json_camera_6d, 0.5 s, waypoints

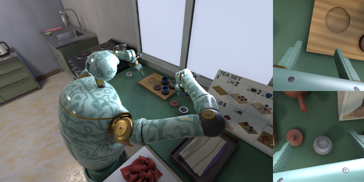R 313 43 854, 35 53 77, 72 38 -58, 110. L 31 -144 1161, 39 56 73, 60 44 -67, 64. Base. Camera 1519, -12 -76 -64
{"right": {"position": [0.313, 0.043, 0.854], "rotation": [0.598, -0.762, 0.249, 0.721, 0.377, -0.581], "gripper": 0.110}, "left": {"position": [0.031, -0.144, 1.161], "rotation": [0.697, -0.698, 0.164, 0.601, 0.443, -0.665], "gripper": 0.064}, "base": [0.000, 0.000, 0.000]}

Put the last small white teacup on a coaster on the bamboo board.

{"right": {"position": [0.313, 0.043, 0.854], "rotation": [0.599, -0.761, 0.249, 0.720, 0.376, -0.583], "gripper": 0.110}, "left": {"position": [-0.081, -0.195, 1.284], "rotation": [0.597, -0.758, 0.264, 0.720, 0.361, -0.592], "gripper": 0.064}, "base": [0.000, 0.000, 0.001]}
